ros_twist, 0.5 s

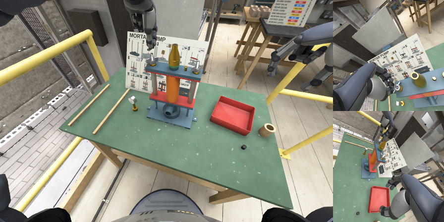R 377 -292 1085, -1 -1 -100, 83 56 -2, 54, tips 15 12 124, 24 81 125, 6 81 125, -10 40 66, -21 39 59. L 549 50 1093, 0 0 -100, -100 5 0, 6, tips 16 -36 124, 24 -59 125, 6 -55 125, -10 -42 56, -22 -42 51. Base. Camera 127 0 1262, 64 0 -77, 0 -100 0

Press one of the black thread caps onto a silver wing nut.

right_twist: {linear: {x: 0.000, y: 0.000, z: 0.000}, angular: {x: 0.00, y: 0.00, z: 0.00}}
right_gripper: {position: 0.055}
right_thumb: {thumb_x: 0.000, thumb_y: 0.000, thumb_z: 0.000}
right_index: {index_x: 0.000, index_y: 0.000, index_z: 0.000}
right_middle: {middle_x: 0.000, middle_y: 0.000, middle_z: 0.000}
right_ring: {ring_x: 0.000, ring_y: 0.000, ring_z: 0.000}
right_little: {little_x: 0.000, little_y: 0.000, little_z: 0.000}
left_twist: {linear: {x: 0.000, y: 0.001, z: -0.008}, angular: {x: 0.00, y: 0.00, z: 0.00}}
left_gripper: {position: 0.000}
left_thumb: {thumb_x: 0.000, thumb_y: 0.000, thumb_z: 0.000}
left_index: {index_x: 0.000, index_y: 0.000, index_z: 0.000}
left_middle: {middle_x: 0.000, middle_y: 0.000, middle_z: 0.000}
left_ring: {ring_x: 0.000, ring_y: 0.000, ring_z: 0.000}
left_little: {little_x: 0.000, little_y: 0.000, little_z: 0.000}
cmd_vel: {linear: {x: 0.000, y: 0.000}, angular: {z: 0.000}}
